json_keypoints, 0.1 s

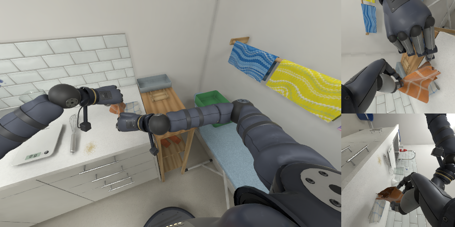R 527 36 1065, 78 6 -63, 7 98 18, 26, tips 15 18 124, 15 75 125, 7 43 74, -10 40 66, -21 39 59. L 624 61 1124, 69 -1 -72, 1 100 -1, 0, tips 15 -38 125, 16 -53 126, 6 -45 63, -10 -43 56, -22 -42 51. Base. Head -20 46. Camera 126 -28 1493, 66 -24 -72, -34 -94 0
{"right": {"points": [433.7, 29.6, 1140.7, 525.1, 13.8, 1061.2, 528.4, 59.2, 1069.4], "thumb": [15.2, 18.1, 123.9], "index": [15.4, 75.3, 125.2], "middle": [6.6, 43.4, 74.5], "ring": [-9.7, 40.0, 66.0], "little": [-21.4, 39.1, 59.4]}, "left": {"points": [540.6, 62.6, 1211.0, 623.7, 71.5, 1124.3, 623.6, 51.5, 1124.5], "thumb": [15.3, -37.6, 125.3], "index": [16.4, -52.7, 126.0], "middle": [6.4, -44.9, 63.0], "ring": [-10.3, -43.2, 55.9], "little": [-22.0, -41.9, 50.8]}, "base": [0.0, 0.0, 0.000], "head": [-0.350, 0.797]}

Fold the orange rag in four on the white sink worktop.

{"right": {"points": [440.1, 18.2, 1148.6, 524.9, 6.6, 1061.4, 530.0, 50.6, 1072.5], "thumb": [15.3, 18.2, 123.9], "index": [15.5, 75.4, 125.2], "middle": [6.6, 43.4, 74.6], "ring": [-9.7, 40.0, 65.3], "little": [-21.1, 39.2, 58.9]}, "left": {"points": [541.5, 62.6, 1213.2, 622.9, 73.6, 1125.1, 623.7, 53.7, 1125.6], "thumb": [17.9, -64.3, 114.6], "index": [21.1, -27.5, 114.6], "middle": [6.4, -44.6, 63.1], "ring": [-10.7, -42.9, 55.5], "little": [-21.6, -41.8, 50.8]}}
